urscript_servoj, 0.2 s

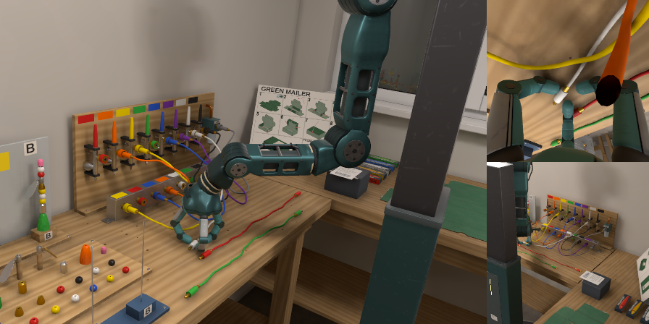R joints -39 -9 96 -19 -51 -143, 332 185 850, -2 8 -100, -98 -19 0, 30, tips 0 -24 136, 20 12 137, -20 11 136. Torso joints 836. Base. Camera -167 1000 1403, 42 -85 -32, -88 -47 10
servoj([-0.6880, -0.1571, 1.6817, -0.3270, -0.8913, -2.4966])
rq_move(204)
set_thumb([0.000, -0.024, 0.136])
set_index([0.020, 0.012, 0.137])
set_middle([-0.020, 0.011, 0.136])
set_torso([0.836])
set_base([0.000, 0.000, 0.0000])

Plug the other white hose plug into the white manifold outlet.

servoj([-0.6883, -0.1571, 1.6818, -0.3276, -0.8917, -2.4956])
rq_move(220)
set_thumb([0.000, -0.019, 0.136])
set_index([0.015, 0.009, 0.137])
set_middle([-0.016, 0.009, 0.136])
set_base([0.000, 0.000, 0.0003])
